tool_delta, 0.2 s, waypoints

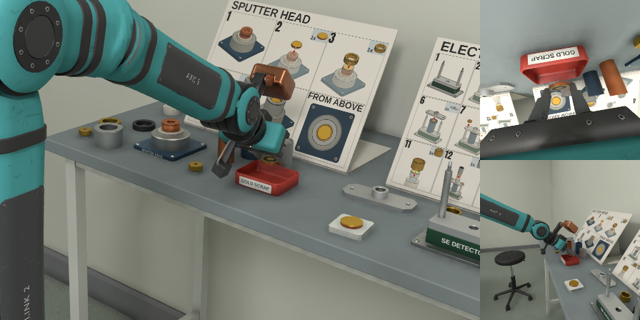R 84 541 1380, 36 63 69, -88 0 47, 37. Camera 600, 2 37 93, 100 -5 0

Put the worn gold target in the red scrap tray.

R509501507500500500490
